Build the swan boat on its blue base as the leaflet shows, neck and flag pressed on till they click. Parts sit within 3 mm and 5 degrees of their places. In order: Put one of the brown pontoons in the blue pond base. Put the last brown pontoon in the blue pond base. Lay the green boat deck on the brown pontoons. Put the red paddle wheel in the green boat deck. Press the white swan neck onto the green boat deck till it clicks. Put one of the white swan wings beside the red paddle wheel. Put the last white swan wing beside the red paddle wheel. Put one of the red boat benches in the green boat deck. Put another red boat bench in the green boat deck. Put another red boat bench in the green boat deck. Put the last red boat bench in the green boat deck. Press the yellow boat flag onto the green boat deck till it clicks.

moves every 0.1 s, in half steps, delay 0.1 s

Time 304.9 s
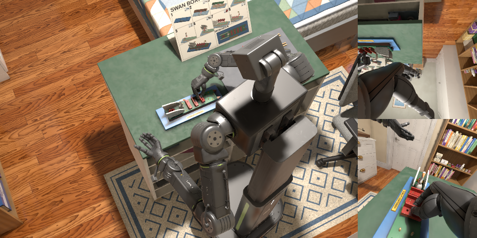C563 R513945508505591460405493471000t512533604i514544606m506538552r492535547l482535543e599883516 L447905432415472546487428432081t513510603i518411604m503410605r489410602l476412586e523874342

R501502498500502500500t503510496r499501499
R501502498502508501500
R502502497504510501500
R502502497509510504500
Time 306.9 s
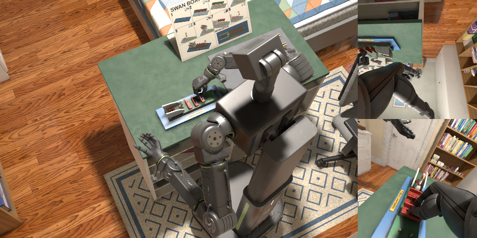C563 R513943508498594467404489473000t513532604i514544606m506538552r491536547l482535543e604883516 L447904432415472546487428432081t513510603i518411604m503410605r489410602l476412586e525874342

hold
hold
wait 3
R501512498
R501516498
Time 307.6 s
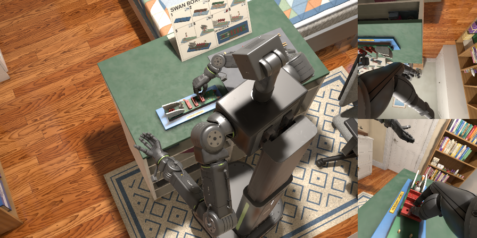C563 R513943508497593464405486472000t513532604i514544606m506538552r491536547l482535543e604883515 L447904432415472546487428432081t513510603i518411604m503410605r489410602l476412586e525874342

R501518498
hold
hold
hold
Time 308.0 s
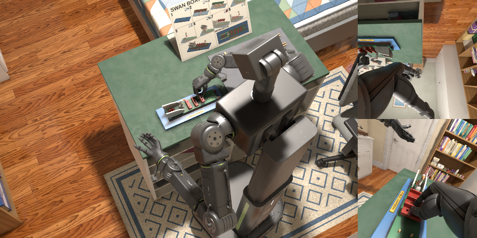C563 R513944507497593464405486472000t513532604i514544606m506538552r491536547l482535543e603884515 L447904432415472546487428432081t513510603i518411604m503410605r489410602l476412586e525874342

hold
R501512498500498497500
R500512500496496495500
R498514499495494494500t501510497i502487495
R500516500496496495500
R501518498
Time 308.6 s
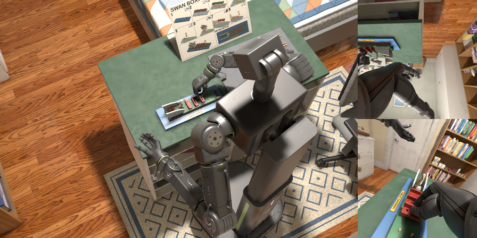C563 R513944508499593463405487470000t513532604i514544606m506538552r491536547l482535543e602884515 L447904432415472546487428432081t513510603i518411604m503410605r489410602l476412586e525874342

R501516498
R501518498
R500510500
R503512500
